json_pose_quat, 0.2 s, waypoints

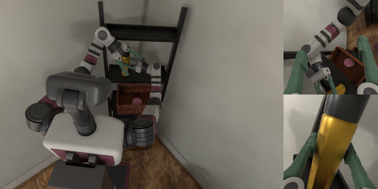R 614 -58 1254, 21 98 6, 98 -21 2, 49. L 433 -126 1401, -16 -74 -65, -82 47 -33, 100. Camera -183 -171 2012, 58 -2 -81, 9 -99 10
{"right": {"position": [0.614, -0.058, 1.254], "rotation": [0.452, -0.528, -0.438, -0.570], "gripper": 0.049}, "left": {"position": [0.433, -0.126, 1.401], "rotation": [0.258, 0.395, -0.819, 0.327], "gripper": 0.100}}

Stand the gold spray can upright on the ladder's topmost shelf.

{"right": {"position": [0.602, -0.066, 1.273], "rotation": [0.457, -0.524, -0.442, -0.566], "gripper": 0.038}}
